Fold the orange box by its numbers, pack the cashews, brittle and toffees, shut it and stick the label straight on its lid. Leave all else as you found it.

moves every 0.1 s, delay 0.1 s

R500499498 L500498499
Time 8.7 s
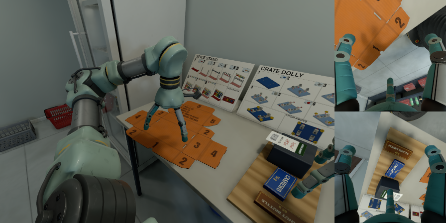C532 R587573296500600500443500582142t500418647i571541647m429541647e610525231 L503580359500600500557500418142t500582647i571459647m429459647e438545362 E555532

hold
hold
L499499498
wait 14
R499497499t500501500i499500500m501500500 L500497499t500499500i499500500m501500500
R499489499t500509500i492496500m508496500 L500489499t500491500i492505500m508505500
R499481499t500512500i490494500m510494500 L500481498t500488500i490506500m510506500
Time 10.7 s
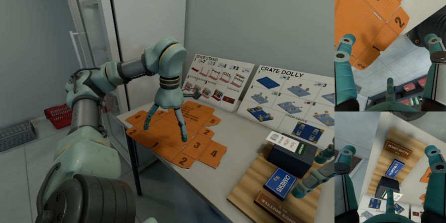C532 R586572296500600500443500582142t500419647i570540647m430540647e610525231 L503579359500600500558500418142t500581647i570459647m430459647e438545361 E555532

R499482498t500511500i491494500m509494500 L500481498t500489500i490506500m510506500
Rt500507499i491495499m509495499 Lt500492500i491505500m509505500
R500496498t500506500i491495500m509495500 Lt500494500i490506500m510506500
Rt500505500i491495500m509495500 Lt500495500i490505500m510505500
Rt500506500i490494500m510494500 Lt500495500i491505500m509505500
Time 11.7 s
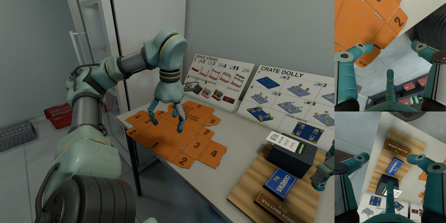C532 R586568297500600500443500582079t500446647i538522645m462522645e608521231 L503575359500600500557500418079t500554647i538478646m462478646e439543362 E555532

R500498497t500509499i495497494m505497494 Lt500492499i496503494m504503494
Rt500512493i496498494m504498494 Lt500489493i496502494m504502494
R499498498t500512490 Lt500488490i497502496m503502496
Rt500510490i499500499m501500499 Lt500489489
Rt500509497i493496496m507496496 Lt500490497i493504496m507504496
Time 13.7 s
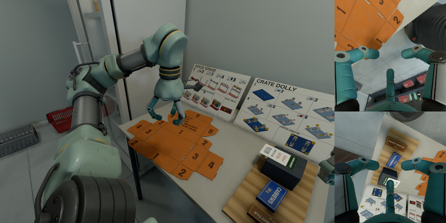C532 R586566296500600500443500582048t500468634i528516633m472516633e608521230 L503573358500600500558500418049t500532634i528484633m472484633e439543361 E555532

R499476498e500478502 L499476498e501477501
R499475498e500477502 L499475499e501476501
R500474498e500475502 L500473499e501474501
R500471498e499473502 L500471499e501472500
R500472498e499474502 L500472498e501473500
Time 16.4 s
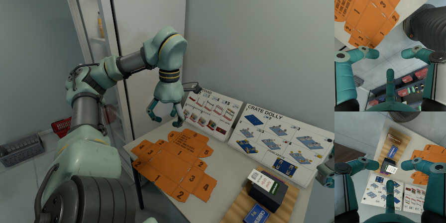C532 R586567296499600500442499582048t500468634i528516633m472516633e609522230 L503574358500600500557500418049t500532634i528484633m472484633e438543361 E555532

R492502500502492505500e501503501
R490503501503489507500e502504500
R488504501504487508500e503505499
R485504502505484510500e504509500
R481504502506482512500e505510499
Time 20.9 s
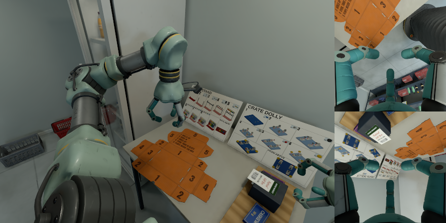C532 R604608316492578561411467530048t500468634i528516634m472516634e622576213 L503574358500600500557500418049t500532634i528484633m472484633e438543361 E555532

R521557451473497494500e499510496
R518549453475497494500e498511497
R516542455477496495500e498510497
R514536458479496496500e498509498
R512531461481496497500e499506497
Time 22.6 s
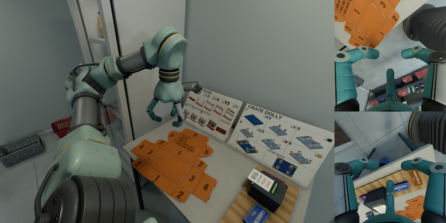C532 R617645278500600500404500529048t500468634i528516634m472516634e622584207 L503574358500600500557500418049t500532634i528484633m472484633e438543361 E555532

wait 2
L500499498
L502501498
L503503498499501499500
L505504497
L506506497498502499500
L508507497498502499500
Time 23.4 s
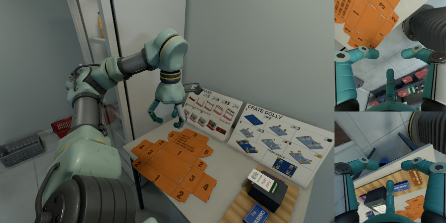C532 R617645278500600500404500529048t500468634i528516634m472516634e622584207 L504576358501600499557499418049t500532634i528484633m472484633e438543362 E555532

L509509496497502498500
L511510495496501498500
L513512493495501497500
L515514492495501497500
L517515490494501496500e506502503
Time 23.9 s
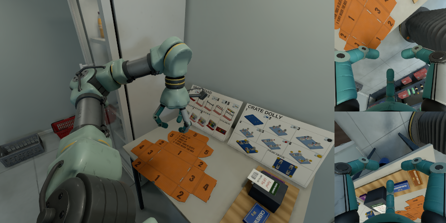C532 R617645278500600500404500529048t500468634i528516634m472516634e622584207 L509581357503600493555492417049t500532634i528484633m472484633e440544362 E555532

L518516489493501495500e508502503
L520517487491500495500e507501503
L521518484490499494500
L523519482488498493500
L524519480487497493500
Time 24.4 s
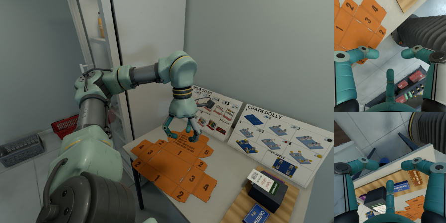C532 R617645278500600500404500529048t500468634i528516634m472516634e622584207 L518589351510598481554479418049t500532634i528484633m472484633e443546364 E555532

L526519478486495493500
L527518476484493492500
L529518474483491492500
L530516474481489492500e510510504
L531515474479487493500e510509504
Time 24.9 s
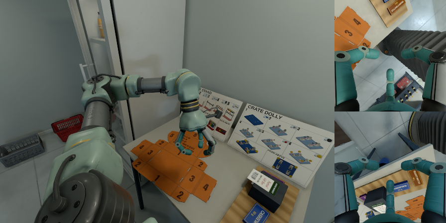C532 R617645278500600500404500529048t500468634i528516634m472516634e622584207 L530597341523589461557456431049t500532634i528484633m472484633e446550365 E555532

L532513474478484493500e508508503
L533513476477482494500
L533512479476479495500
L534511483475477496500
L534511487474474497500
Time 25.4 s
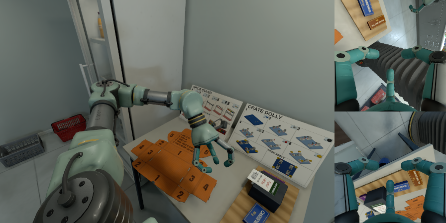C532 R617645278500600500404500529048t500468634i528516634m472516634e621584207 L544603331542570442566433466049t500532634i528484633m472484633e449554366 E555532

L534513492473472499500
L534514497473470500500
L534515503473468501500e509516502
L533516510473466503500e510515502
L533516517473464504500e511517501
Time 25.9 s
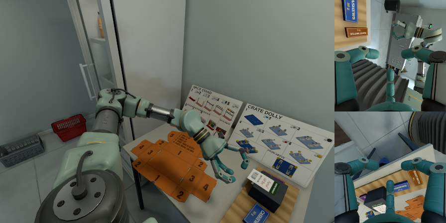C532 R617645278500600500404500529048t500468634i528516634m472516634e622584207 L560608330568546442568430524049t500532634i528484633m472484633e452562367 E555532

L534517522473463504500e514517502
L535514526474463504500
L536513529475464505500
L536509529477466505500
L536504527479469505500e527514502
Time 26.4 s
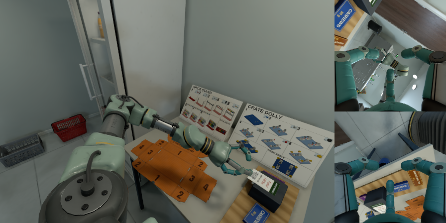C532 R617645278500600500404500529048t500468634i528516634m472516634e622584207 L576615341589534469544456578049t500532634i528484633m472484633e457568368 E555532

L534502523480471505500e529511502
L533501518481474506500e532511501
L530502513482477507500e532508501
L528503508483479509500e534507500
L525505503483481511500e534507499
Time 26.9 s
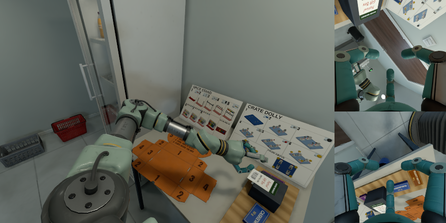C532 R617645278500600500404500529048t500468634i528516634m472516634e621584207 L590617351593537496511484598049t500532634i528484633m472484633e469573369 E555532

L521508498484483512500e534506498
L517511492484486514500e534505497
L514513486484488515500e534505496
L510513481484490517500e533506495
L506514477485491518500e531504495
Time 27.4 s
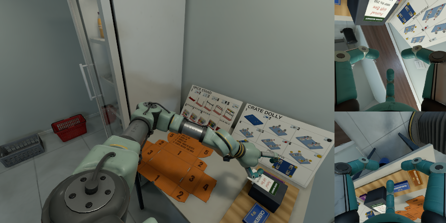C532 R617645278500600500404500529048t500468634i528516634m472516634e621584207 L599622350584555505488509599049t500532634i528484633m472484633e482576368 E555532

L502514474486493519500e530504494
L498514472487495519500e530504493
L494515472488497520500e527505493
L490515473490498521500e524506493
L485515476492499522500e523508492
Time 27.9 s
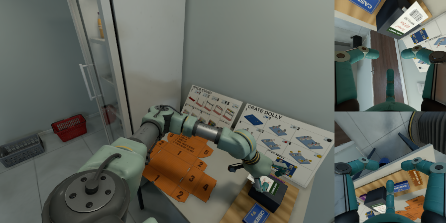C532 R617645278500600500404500529048t500468634i528516634m472516634e621584207 L598629339565576499475523594049t500532634i528484633m472484633e493578365 E555532

L481514482494501522500e519507493
L477514488496502521500e516508493
L475513495499503520500e512508494
L475512500501503518500e508509495
L475511505502503517500e507510495
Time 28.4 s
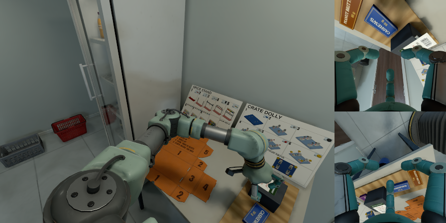C532 R617645278500600500404500529048t500468634i528516634m472516634e621584207 L589637334538592492470520593049t500532634i528484633m472484633e500581363 E555532

L476510508503504515500e505509496
L476509510503504514500e504509496
L477508511503504513500e502508497
L479507512503504511500e501508497
L480507512504504510500e501508497
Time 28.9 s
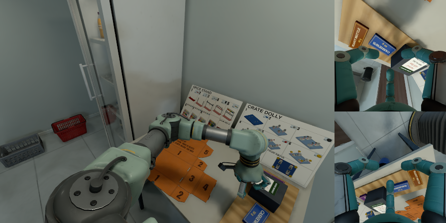C532 R617645278500600500404500529048t500468634i528516634m472516634e621584207 L578641338517598495472510595049t500532634i528484633m472484633e501584362 E555532

L482505511504503509500e501507497
L484504510503503508500e501506498
L486503509502503507500e501505498
L488503508502502506500e501505498
L490501506502502505500e502504498
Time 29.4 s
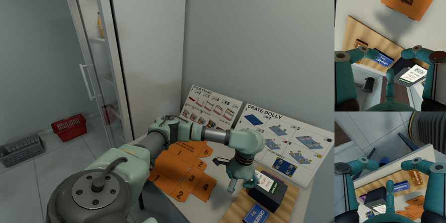C532 R617645278500600500404500529048t500468634i528516634m472516634e621584207 L571644343505600498476503597049t500532634i528484633m472484633e500587361 E555532

L492501504
L494500503501501503500
hold
hold
hold
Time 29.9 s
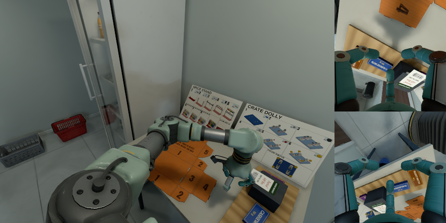C532 R617645278500600500404500529048t500468634i528516634m472516634e621584207 L568645345500600500477500597049t500532634i528484633m472484633e499587361 E555532

hold
B500502501
B499509502
B498517504
B496526506
R495497503499500499500 B495535509
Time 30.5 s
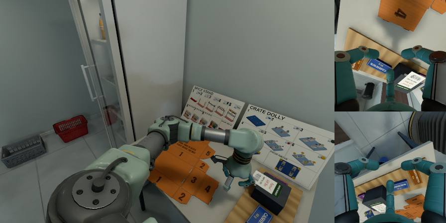C532 R616645278499600501404499529048t500468634i528516634m472516634e620584207 L567645346499600500477500597049t500532634i528484633m472484633e499587362 E555532

B494542511
B494548512
B493553513
B492558515
L499499499 B491561516
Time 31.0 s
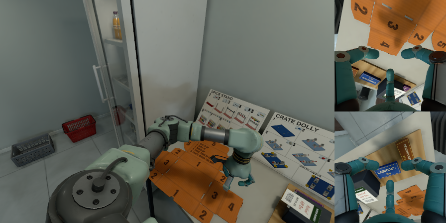C532 R617645278500600500404500529048t500468634i528516634m472516634e623584204 L568645345500600500477500597049t500532634i528484633m472484633e502587359 E555532

B491563516
B492563516
B492563516
B492562516
B492559515
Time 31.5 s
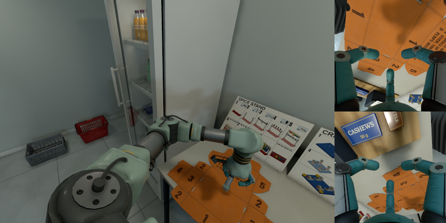C532 R617645277500600500404500529048t500468634i528516634m472516634e624584203 L568645345500600500477500597049t500532634i528484633m472484633e503587358 E555532

B492554514
B493549512
B494543511
B495535509
B496527507
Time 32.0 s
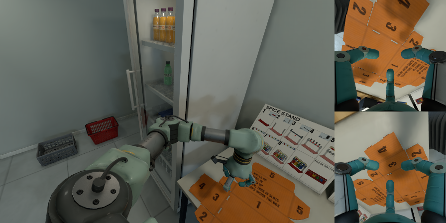C532 R618645277500600500404500529048t500468634i528516634m472516634e623584204 L569645344500600500477500597049t500532634i528484633m472484633e502587359 E555532

B498520505
B499511503
hold
hold
hold
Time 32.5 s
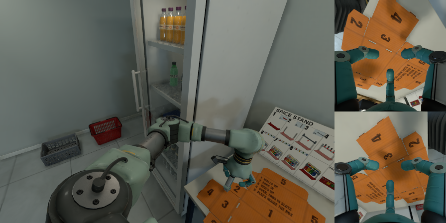C532 R618645277500600500404500529048t500468634i528516634m472516634e622584206 L569645344500600500477500597049t500532634i528484633m472484633e501587360 E555532

hold
hold
hold
hold
hold
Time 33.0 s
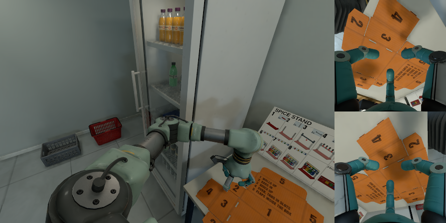C532 R617645278500600500404500529048t500468634i528516634m472516634e621584207 L568645345500600500477500597049t500532634i528484633m472484633e500587361 E555532

hold
hold
E494502
E474510
E444521
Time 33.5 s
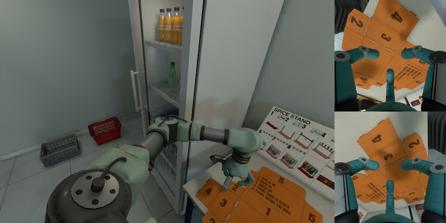C532 R616645279500600500404500528048t500468634i528516634m472516634e621584209 L567645346500600500476500597049t500532634i528484633m472484633e498587361 E554532

E410533
E381544
E363550
E358552
E367549
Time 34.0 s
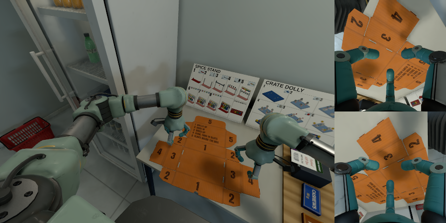C544 R576641333500600500403500474048t500468634i528516634m472516634e616580276 L499641365500600500429500571049t500532634i528484633m472484633e432584342 E523543

E388542
E420530
hold
hold
hold
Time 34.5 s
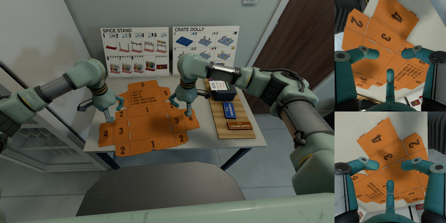C554 R520638359500600500427500432048t500468634i528516634m472516634e583577327 L437639350500600500404500529049t500532634i528484633m472484633e389581299 E495554

hold
hold
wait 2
R496512517498500502500 L487513507499500497500
R492526534496500505500 L475528515498500494500
R489537546494501506500 L466539521498500492500
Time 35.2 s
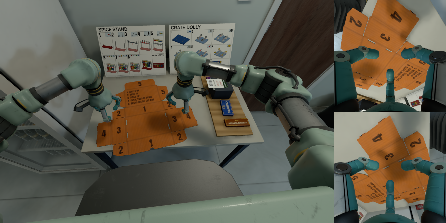C554 R518640362499600499428498431048t500468634i528516634m472516634e581578329 L434640351502600499404502528049t500532634i528484633m472484633e388582298 E494554

R489539547494501506500 L465541522498501491500
R490537542495500506500 L470538518499501493500
R492535534497500505500 L475535514499501494500
R495533525498500504500 L483532509500500496500
R497532516 L489530505500500497500
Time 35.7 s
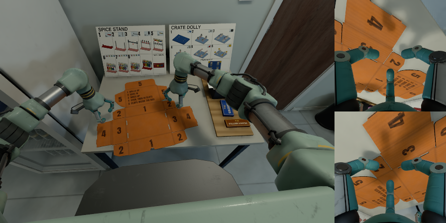C554 R513657380490599490428486432048t500468634i528516634m472516634e562587329 L421658359513599495405514529049t500532634i528484633m472484633e391591294 E494554

R498530508500500502500 L495528502
R499528502 L500526500
R499525497 L502523498
R500522493 L505521496
R500517490501501499500 L507515494500501501500
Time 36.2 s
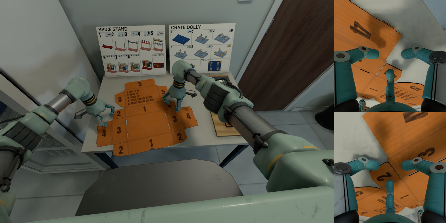C554 R512670384488599489428484432048t500468634i528516634m472516634e545589328 L419670360516599495406516529049t500532634i528484633m472484633e396597295 E494554

R502509485500502500500 L510507493500504501500
R503504480500503500500 L514504491500507500500
R506503475499504500500 L517503490500509500500
R507503473499506500500t500498503 L519502489500510499500t500502502
R507502471499506501500t500497503 L516502490499508499500
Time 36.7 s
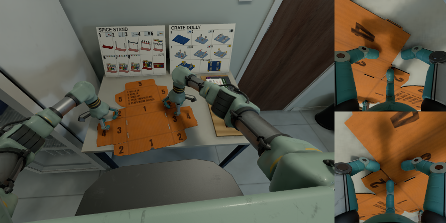C554 R512673379489599491426486434047t500469631i528516633m472516634e552594327 L423672359514599495408514536048t500531632i528484633m472484633e397599295 E494554

R507502470499506501500
R507503470498506501500t500496503 L506502495t500502503
R507503471498506500500
R507494478499505500500t500496504 L503494498
R506481486 L503482499499500500500t500501503
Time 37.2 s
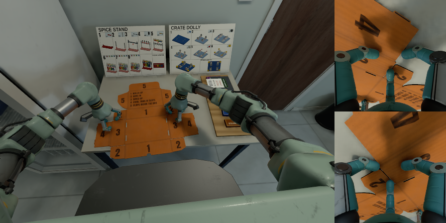C554 R514672369488599492421486441048t500468632i528516634m472516634e567598323 L426672357513599494410515541049t500533633i528484633m472484633e397600294 E494554

R508471483502502498500t500497503e525486503 L514475501501500503500
R511467472507501495500t500500499 L531473503504500508500t500499500
R513472456510500492500t500502498 L548481502505500511500t500499498
R513478445512500491500 L559487503505500510500
R507486440511500493500 L564494504503500507500
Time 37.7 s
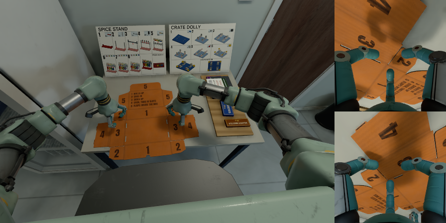C554 R518662357495600500419496442049t500467634i528516634m472516634e581594322 L437664357505600498409505541049t500533634i528484633m472484633e398597297 E494554

R497492439510500496500 L563501505502500504500
R484496439507500498500 L550507504
R474498440506501500500 L530511502
R465498442505500500500e470515502 L512513501
R460499444506500501500 L503516499
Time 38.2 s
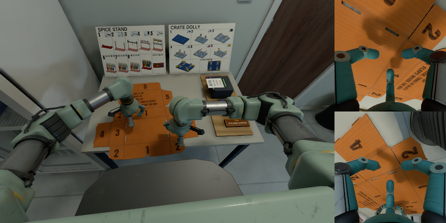C554 R513659332499599514418508443049t500467634i528516634m472516634e584594320 L457666360499600500409500541049t500533633i528484633m472484633e412599305 E494554

R459499452507500501500 L500518498
R463499463508500502500 L500520498
R470504476510500502500 L500517499
R477515487512500502500
R484519495511500501500 L500509498
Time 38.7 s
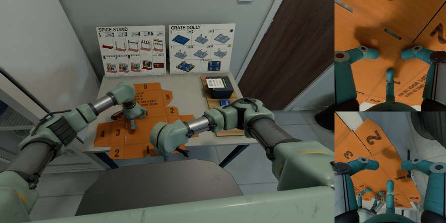C554 R498660317497597526419513443049t500467634i528516634m472516634e567601322 L458673361500600500409500541048t500532632i529484632m473484632e416602305 E494554

R492514499508500501500 Lt500500502i499499502m499500502
R497505501 Lm498499502
Li499499503m498499503
R500499500500500500500 Lt500500503
hold
Lt500501503i499499504
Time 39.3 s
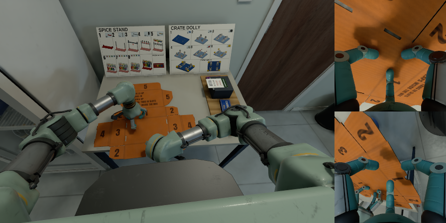C554 R494665317497594534418517445049t500467634i528516634m472516634e562606320 L457673361500600500409500541048t500532633i529484632m473483632e416602306 E494554

Lm497500504
hold
R500499501 Lm496500503
R499500502 Li499499503
hold
Lm495499503
R500499500 Lt500502502
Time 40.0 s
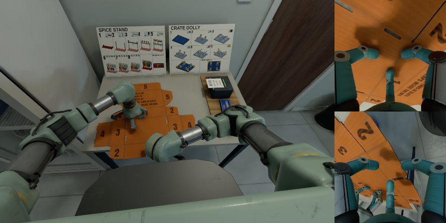C554 R494665317497594534418517445049t500467634i528516634m472516634e562606320 L458672361500600500409500542048t500532633i529484633m473484633e416602306 E494554

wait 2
R497508501503499500500 L500513498m494499503
R495517502505499501500 L500516498
R495522502506499501500
R497520505505499501500 L500516498t500502503i499498504
R498514510504500500500 Lm493499504
R499507515502500500500
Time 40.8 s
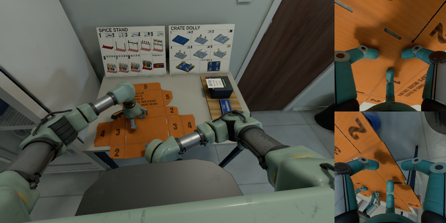C554 R492671319496592540419520445049t500467634i528516634m472516634e561611317 L457673362500600501409500542048t500532633i529484632m473484633e417602307 E494554

R498495516498500500500
R498484516495500500500 Lm492498504
R498475518493500499500
R498471519491500499500
R498471523490500499500i496499498 Lt500503504i499498505
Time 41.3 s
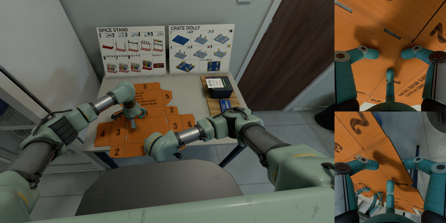C554 R492669324496593537419519445051t500467634i532517635m472516634e561607320 L457673362500600501409500542048t500532633i528484632m472484633e417602307 E494554

R497474526490500499500i493499497
R496479530492500499500i491498497 Li500498506
R494484533494500500500i489498496
R494490535i489498496 Li502498505m494496504
R495495536498501500500i489498496 Lm494495504
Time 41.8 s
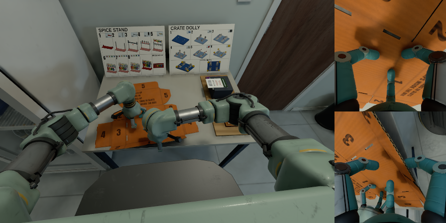C554 R491660334497597525420513442052t500467634i533517634m472516634e562597326 L457672363500600501409499541048t500532633i526483633m471486633e417602307 E494554

R496503535496501500500i490498497 Li503498505
R496509533493501499500i491498498 Lm495494504
R497511526494500499500 Li504499505
Ri494498500
R500496500501500500500i496498500 Li505499505m495493505
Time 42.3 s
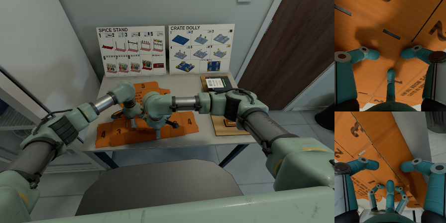C554 R489661347498598518419509442048t500467634i526517631m472516634e559595327 L457672363500600501409499541048t500532633i527483633m471485633e417602307 E494554

R502485488503500501500
R507476482504500501500i498498500 Li506499505
R514473482504500501500 Lm496492505
R526472485504500500500i499499500
R535473488503500500500i500499500 Lt500504503i507499505
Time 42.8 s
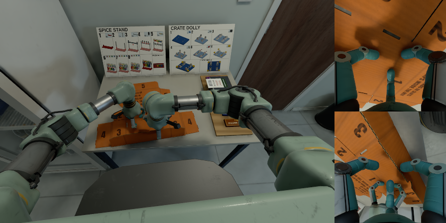C554 R491656343497598521419510442047t500467634i525516633m472516634e562592328 L458672362500600501409500541048t500532633i527483633m471485633e417602307 E494554

R529480493i502500501e528489500 Li507500505
R517490496i503501501 Lm495492504
Ri503501501
Lm495491504
Li507499505
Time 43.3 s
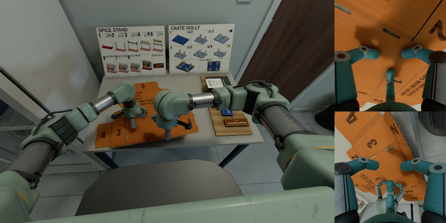C554 R500649340497597524419512442048t500467634i527516633m472516634e572588328 L457673362500600501409500541049t500533633i528484633m472484633e416602306 E494554

Ri501500500
hold
R501499499499501502500
R508500491495504511500 Lm495494504
R516502482490508522500
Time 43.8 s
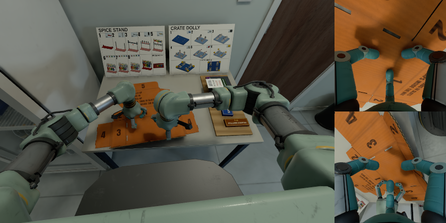C554 R501649339496597523419510443049t500467634i528516634m472516634e572588328 L458673362500600501409500541050t500533633i528484633m471482633e417602306 E494554

R524503475487510529500 Li508499505m496495504
R526502473485511533500 Lm496496504
R526502472485511533500
R524504474485511532500 Lm496497504
R516511484484511525500
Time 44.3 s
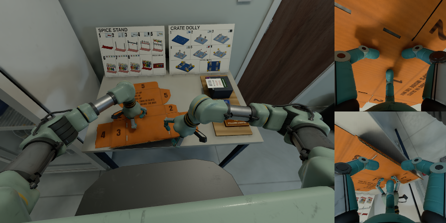C554 R509650328457590508417464458049t500467634i528516634m472516634e599597312 L457673362500600501409500541050t500533633i528484633m471482633e416602306 E494554

R508519495482509518500 Lt500502503i508498505
R502524504481508513500 Lm496497504
R500524509481506510500 Li508497506
R500517514485505507500
R499508518490503505500 Lt500501503m496498504
